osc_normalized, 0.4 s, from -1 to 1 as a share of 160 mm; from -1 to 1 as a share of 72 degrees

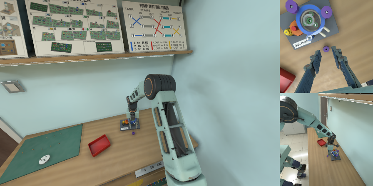R 555 153 872, 0 0 -100, -2 -100 0, 35. Base. Camera 9 129 1536, 85 -5 -52, -6 -100 0

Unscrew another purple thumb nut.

[0.178, -0.054, 0.153, 0.003, 0.000, -0.588, 0.55, 0.000, 0.000, 0.000]
